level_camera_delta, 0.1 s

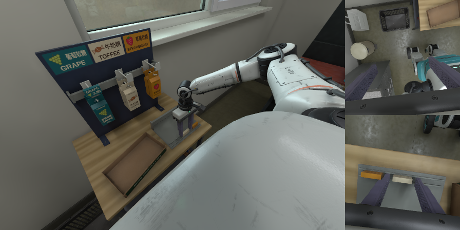R 73 579 430, 7 99 -7, -74 0 -67, 62. L -324 -7 -130, 0 100 0, 72 0 69, 128. Base. Head -44 47. Camera 619, 0 73 69, 100 0 0

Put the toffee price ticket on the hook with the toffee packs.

R500512500500500500500 B500500500
